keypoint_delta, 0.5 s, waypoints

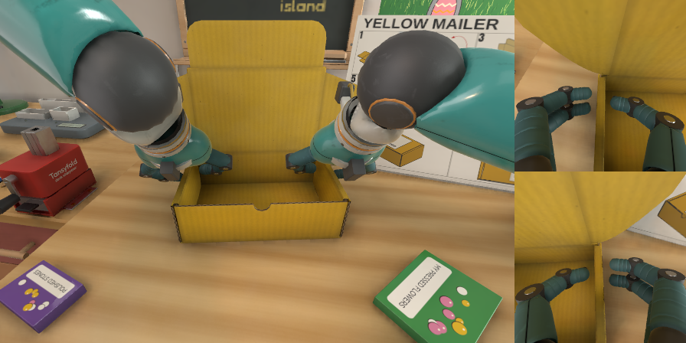R 110 221 360, -3 75 66, 100 0 4, 25, tips 0 -23 130, 12 20 131, -12 19 130. L -107 222 354, -4 75 66, 100 2 4, 24, tips 0 22 129, 12 -19 130, -12 -20 130. Base. Head 0 32. Camera 267, 0 53 85, 100 0 0

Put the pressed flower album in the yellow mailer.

R520426466482531455519531457t500492500i500509500m500510501 L485426464521532457482531455t500509500i500489500m500490500 B500500500
